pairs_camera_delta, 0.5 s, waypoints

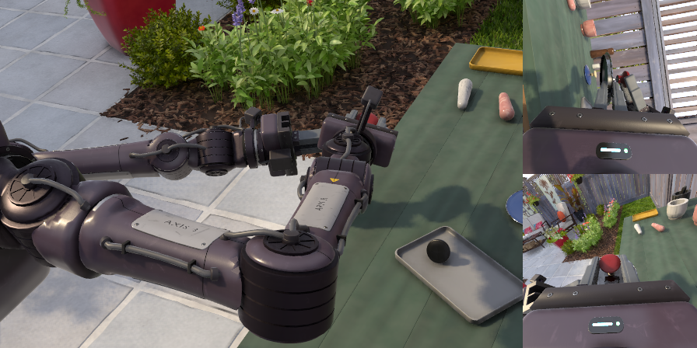R 173 -86 1266, 27 -36 90, 95 28 -17, 36. L 126 -59 1301, 99 -11 -11, -16 -65 -74, 8. Camera 1662, -13 -81 -57

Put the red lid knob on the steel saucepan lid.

R: position x=+0 y=-2 z=-3 rotation rx=-1.0 ry=+7.6 rz=+7.9 grip=-36 | L: position x=+0 y=-1 z=-1 rotation rx=+0.1 ry=+0.0 rz=+0.0 grip=-8
